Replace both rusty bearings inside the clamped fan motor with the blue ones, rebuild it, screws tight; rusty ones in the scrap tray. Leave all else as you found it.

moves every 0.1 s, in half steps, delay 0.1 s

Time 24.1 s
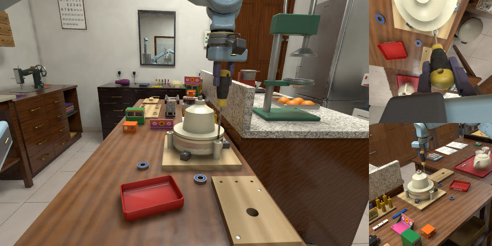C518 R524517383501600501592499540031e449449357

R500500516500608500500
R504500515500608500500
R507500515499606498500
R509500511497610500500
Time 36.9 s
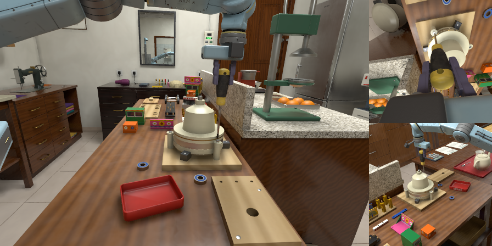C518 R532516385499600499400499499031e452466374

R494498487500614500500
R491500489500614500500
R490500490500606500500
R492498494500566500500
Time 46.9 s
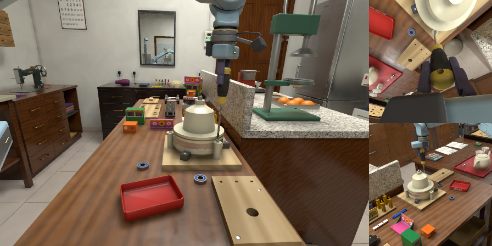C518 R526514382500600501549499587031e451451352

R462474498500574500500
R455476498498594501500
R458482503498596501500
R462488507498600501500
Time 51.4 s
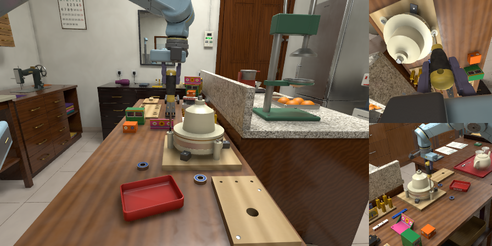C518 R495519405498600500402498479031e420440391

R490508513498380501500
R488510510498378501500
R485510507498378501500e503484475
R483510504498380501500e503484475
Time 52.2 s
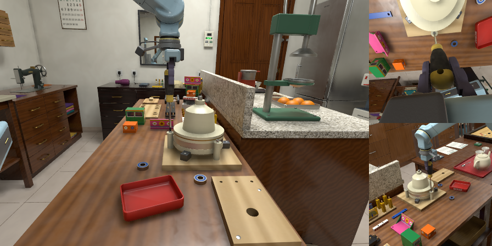C518 R490519409502600499530499405031e422433379

R487510484498378501500
R492510484497382500500
R495510481497384500500
R500510482498386501500
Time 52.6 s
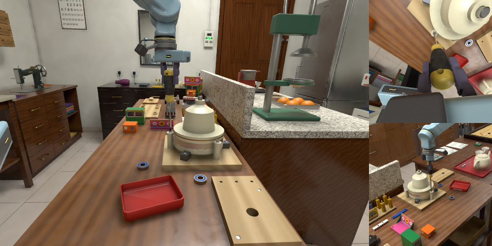C518 R487519406502600501593498463031e424429370

R502510480498388501500
R505510483499392498500
R507508484499392498500
R508502488498414501500
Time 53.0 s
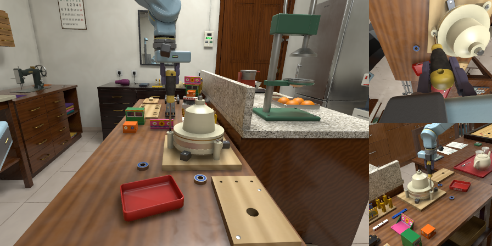C518 R487519403502600502590497543031e428428361

R505492493498456501500
R498486501497512500500
R494488508497566500500
R493496513499596498500
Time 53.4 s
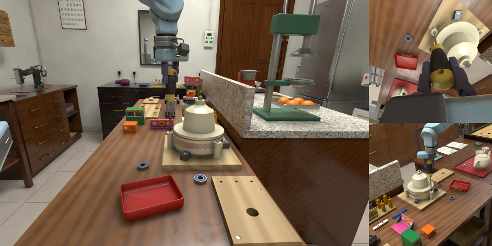C518 R488517401501600501572498569031e429429358

R496500514499606498500
R496500514500608500500
R501500514500610500500
R504500515499610498500
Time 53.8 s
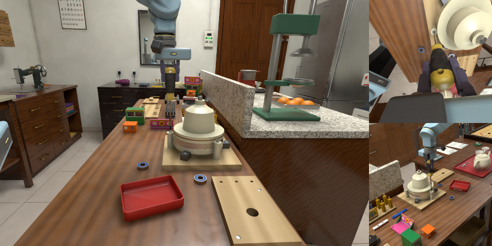C518 R487517404502600500600498500031e425428365

R507500515499614498500
R510500515500620500500
R514498511500618500500e491518546
R515500506498618501500
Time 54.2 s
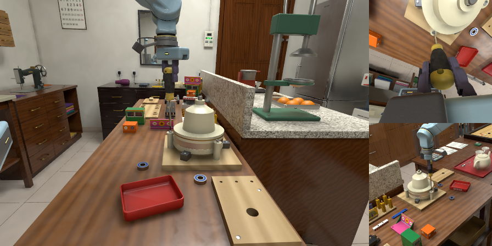C518 R488517408502600499565498424031e422430374

R515500503498618501500
R517500499499618498500
R517500496499620498500
R516500495500620500500
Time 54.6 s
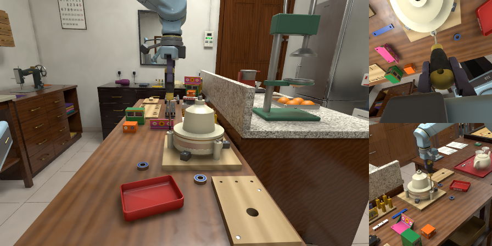C518 R492517408500600498472498404031e421436384

R512500490500618500500
R510500487500618500500
R506500485500618500500
R505500483500618500500
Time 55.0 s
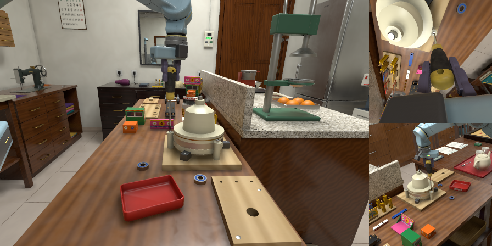C518 R494517406499600499412498452031e420439389

R500500484500618500500e487520534
R497500484500616500500e483522537
R493500485500618500500
R491498486500612500500
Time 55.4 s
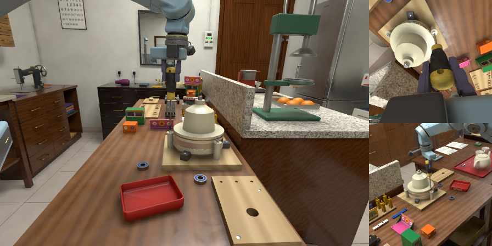C518 R495517403498600501407498537031e417443396

R494498492500568500500
R497500497500524500500
hold
R500500500500500500500
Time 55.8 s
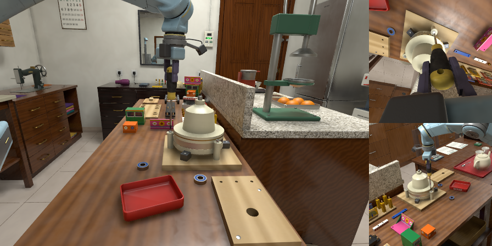C518 R493517401499600502439498579031e415446400

R500502500
R500510500
R500518500500492500500
R504516505500452500500
R508508509500406500500
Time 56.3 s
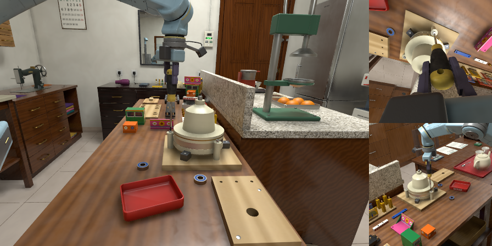C518 R493519401499600502435498576031e416446400

R507506512498384501500
R504506515498382501500
R500506516498378501500
R497506515498380501500
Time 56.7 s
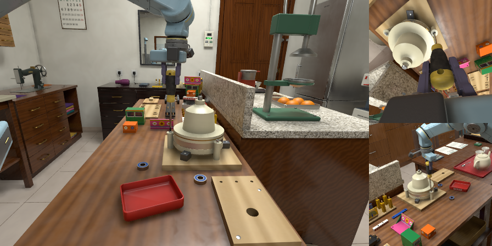C518 R495519404499600500400499501031e420441392

R493508513498380501500
R489508512498378501500
R486508509497378503500
R484508505497380503500
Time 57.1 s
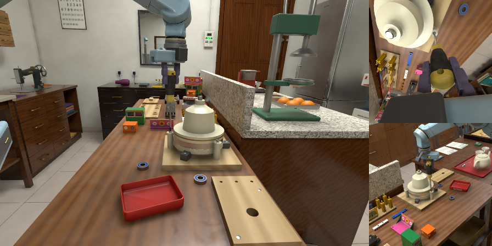C518 R494519407500600499428499431031e421438387

R483508501497382503500
R482508497497380503500
R482508494497378503500e504484471
R484508490497380503500e504486471
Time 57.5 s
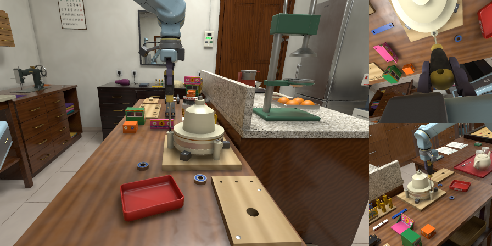C518 R490519409501600499509499400031e422433380

R486508486496380501500
R487508484497378500500
R492508481497384500500
R495508481496386501500
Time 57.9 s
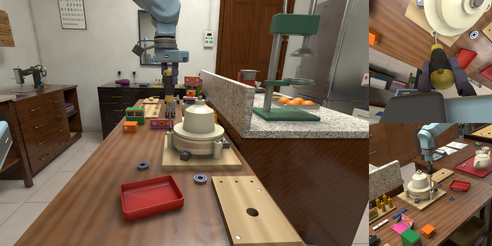C518 R487519406503600501589498454031e424429369

R499508480497388500500
R502508480497388500500
R506508482497390500500
R509508482497390500500
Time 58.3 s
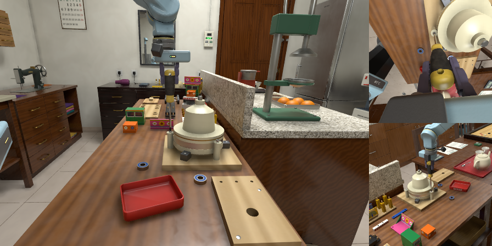C518 R487519403503600502597497524031e426428363

R507502487498414501500
R504492492498458501500
R500486500497514500500
R494488505497566500500
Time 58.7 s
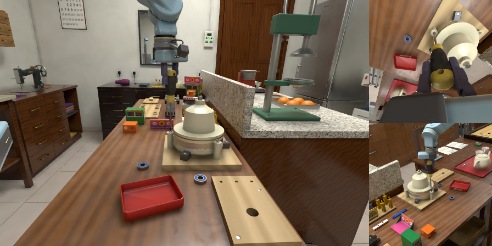C518 R488518401502600503567497574031e430428356

R493496513498596501500
R494500515498606501500
R497500515499610498500
R500500516499610498500
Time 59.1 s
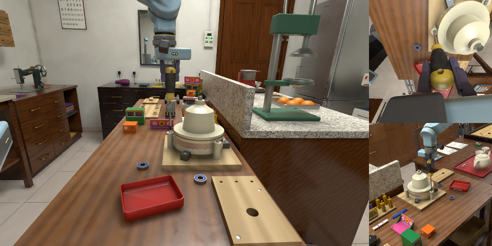C518 R487517404502600500599498511031e425428365

R503500516499612498500
R507500515500614500500
R511500514500618500500
R514500511500618500500
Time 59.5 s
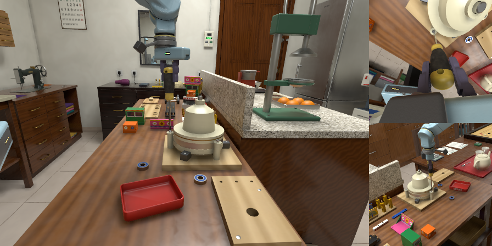C518 R487517406502600499580498440031e423429371

R515500509498620501500
R517498505497620500500e493522545
R517500499499618498500e493522542
R516500497500616500500
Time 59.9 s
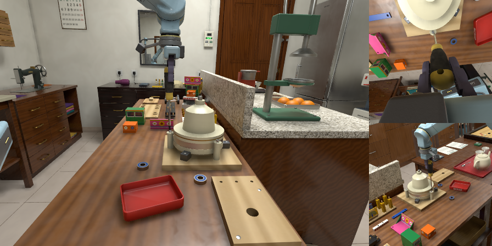C518 R491517408500600497504497400031e422433380

R516500492500618500500
R514500489500620500500
R510500487500618500500
R507500487500618500500
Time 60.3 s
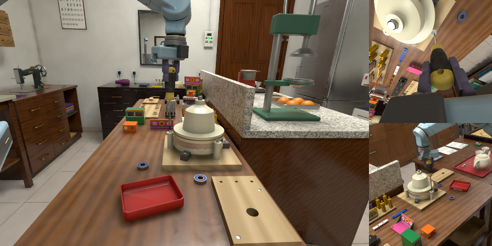C518 R494517407498600498425498434031e421438387

R503500485500618500500
R500500482500620500500
R499500483498618501500
R493500485498616501500
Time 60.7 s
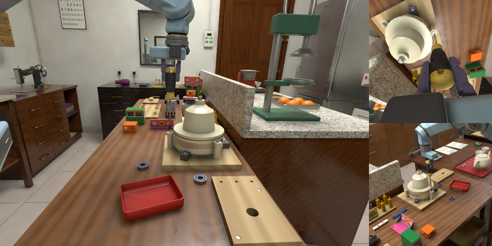C518 R495517403498600501402498517031e419441393

R490500488499610498500
R494498492499570498500
R499500498500524500500
hold
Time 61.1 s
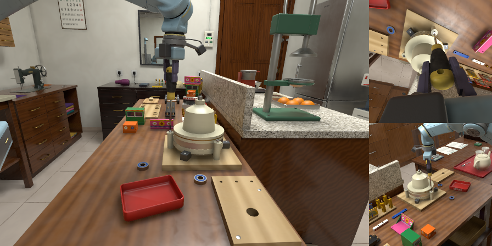C518 R493517401499600501439498579031e415445399

R499498498
R499500498500500500500
R500508500
R501516502500492500500
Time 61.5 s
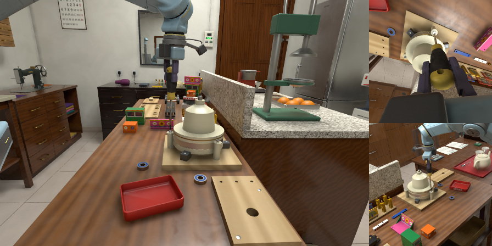C518 R493517401499600502439498580031e415444399

R505514506500450500500e512500493
R508506509500406500500e519488476
R507504512501386502500e520484468
R504504515501382502500
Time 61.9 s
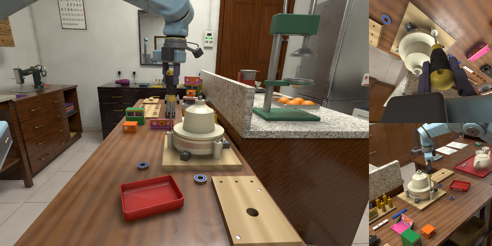C518 R494519402498600501410498543031e418443395

R500504516498382501500
R495506517498380501500
R491506515500380503500
R489506512500380503500
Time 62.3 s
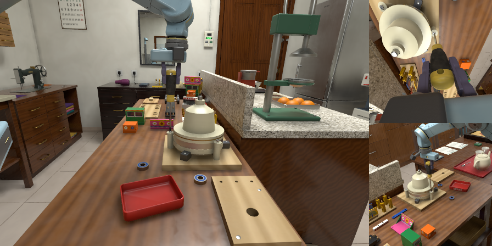C518 R495519406499600500405499468031e420440390

R485506510497380503500
R484506508497380503500
R481506502497382503500
R480506498497380503500
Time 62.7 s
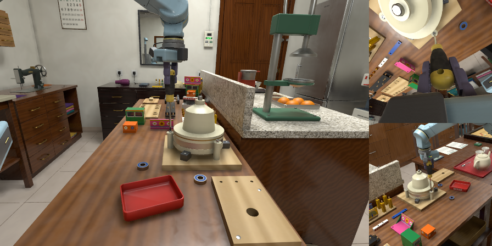C518 R492519409500600498475499403031e422434382

R481506492497378503500
R484506490497380503500
R484506487497380503500
R486506483496382501500
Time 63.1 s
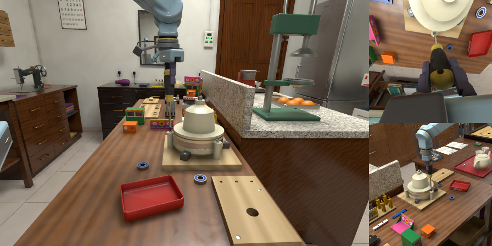C518 R489518408502600499552498414031e423431375

R490506482496384501500
R494506479496384501500
R498506478497388500500
R501506479497390500500
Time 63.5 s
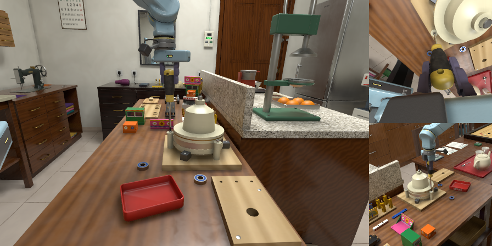C518 R486518405503600501599497484031e425428366

R506506482497392500500
R509506482496392501500
R509500485498416501500
R505490491498458501500
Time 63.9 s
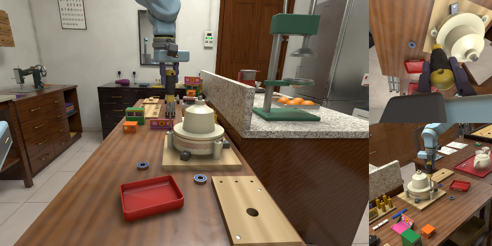C518 R487518402502600502579497561031e429428358

R499484498497514500500
R494488508497566500500
R491498515499598498500
R494502515499608498500
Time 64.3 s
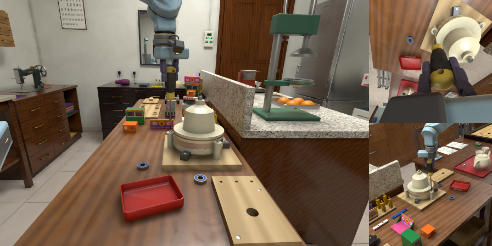C518 R487516402502600501587497549031e427427360

R496500514500608500500e480502545
R501498514500612500500
R504500517498612501500
R507500515498616501500
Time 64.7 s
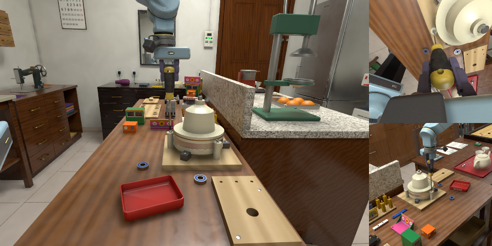C518 R487516405503600500598497480031e424428367

R510500512499616498500
R512498511499618498500
R515500509500618500500
R518500506500618500500
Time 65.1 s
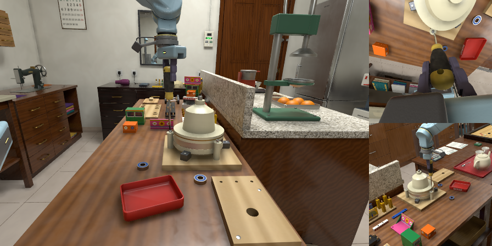C518 R488516408501600498547497412031e422431376

R518500500498620501500
R516500497498618501500
R516500492500618500500
R514500489499620498500
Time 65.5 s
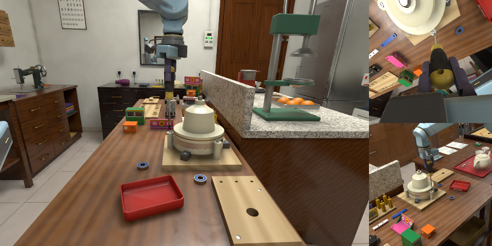C518 R492516408498600497461497408031e422435383

R510500487500618500500
R507500487500618500500
R506500482500620500500
R502500483500620500500
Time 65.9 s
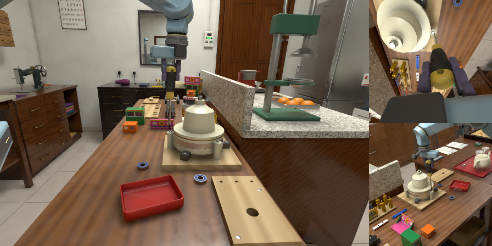C518 R495516405497600500401497483031e420440390

R497500484500616500500
R492500484498618501500e479520540
R491498486498610501500
R495498494499568498500
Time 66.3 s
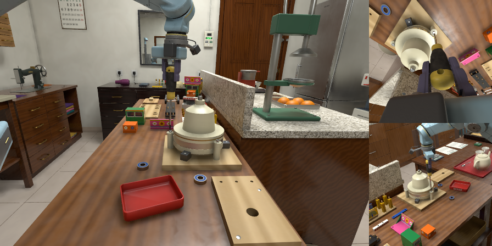C518 R494516402498600502418497557031e417442396

R497500497499526498500
R499500498500504500500
hold
hold
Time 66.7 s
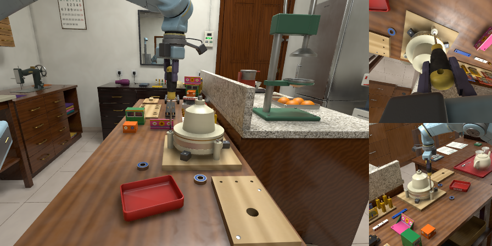C518 R493516401499600502440498580031e415444399

hold
R500510500
R501520502500492500500
R505516506500452500500
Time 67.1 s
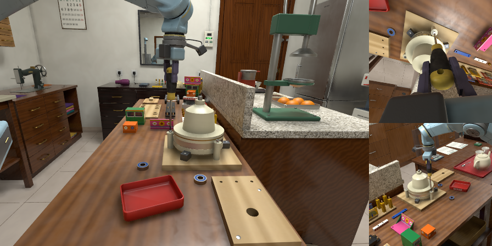C518 R493519401498600502438498578031e416445399

R509506511500406500500
R507506515500382500500
R505506516501382502500
R501506517501378502500
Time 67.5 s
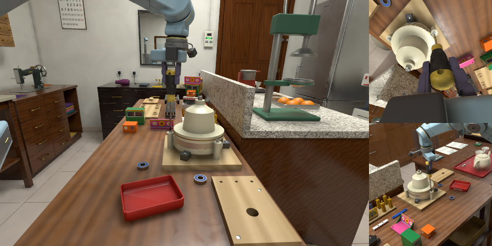C518 R495519404498600501401498513031e419441393

R497506515500378503500
R491506515498380501500
R489506514498380501500
R486506511498380501500
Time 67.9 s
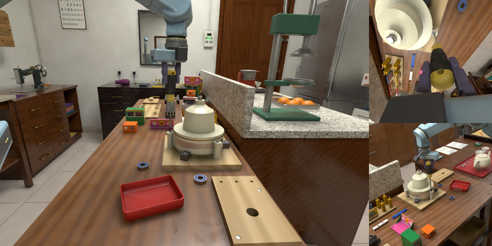C518 R494518407499600499428499431031e422437386

R485506507497380503500
R481506502497380503500
R480506498498380501500
R482506494497380503500
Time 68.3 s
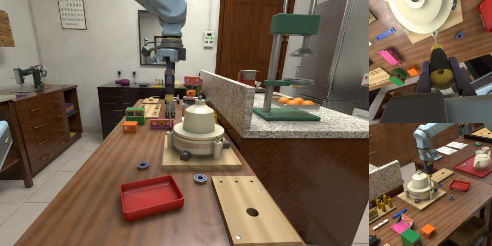C518 R491518409501600498498498400031e422434381

R482508491497380503500
R484508487497378503500
R486508483498378501500
R490508482497384503500
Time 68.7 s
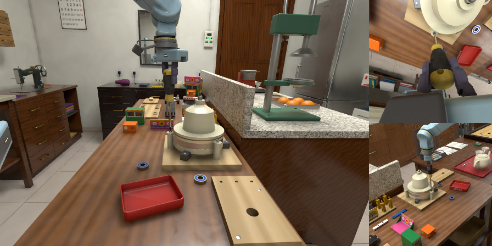C518 R487518407503600500583498445031e424429370

R495508481496386501500
R498508481497388500500
R501508479498388501500e515500467
R505508481498390501500
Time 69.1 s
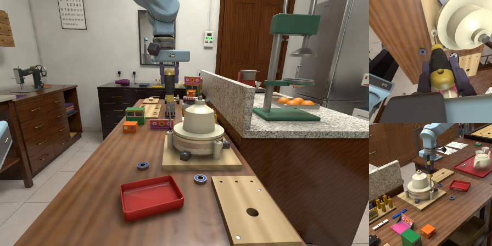C518 R487518404503600502597497525031e427428362

R507508484497390500500
R508502488497414500500
R505490493498460501500
R500486500497514500500
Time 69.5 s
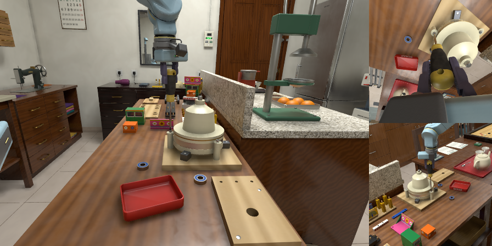C518 R488518401502600503568497574031e430428357

R494488505497566500500
R492496512499596498500
R494500515499608498500
R495500517500608500500
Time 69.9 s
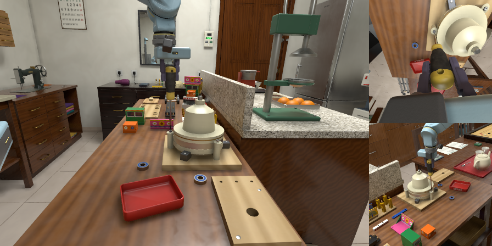C518 R487516403503600500595497530031e427427360

R501500517500610500500
R504500515499612498500
R507500515497614500500
R511500514500616500500
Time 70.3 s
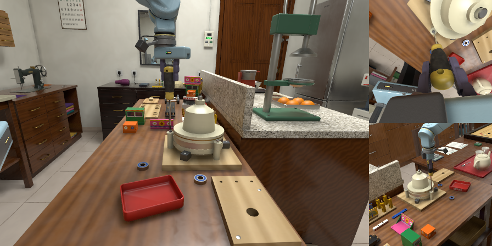C518 R487516406502600498587497450031e423428369

R514500511500618500500
R515500509500620500500
R517500505499618498500
R518500500497620500500
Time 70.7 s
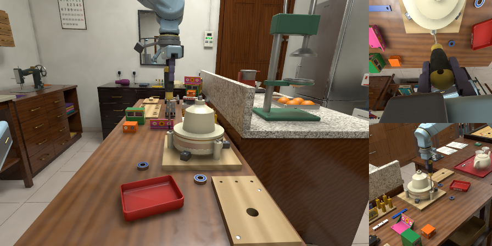C518 R490516408500600497504497400031e422433379

R517500496500616500500
R515500493500618500500
R514498489500620500500
R510500487500616500500
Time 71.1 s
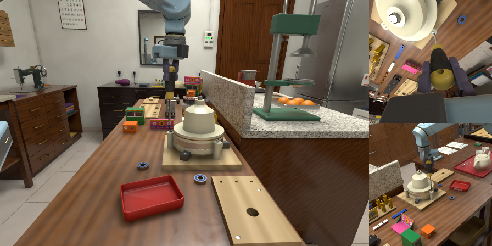C518 R493516407498600498433497426031e422436384

R507500484500618500500
R505500483500620500500e487518534
R502500483500620500500e483518537
R497500484500618500500e482516532
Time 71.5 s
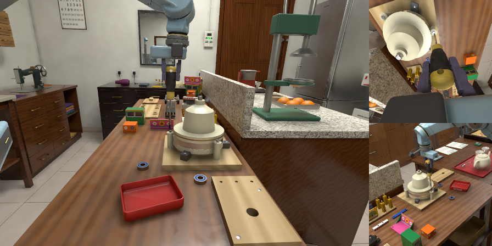C518 R495516404497600501400497505031e420440390

R492500484500618500500
R491500486498608501500
R494498492498568501500
R497500497499526498500
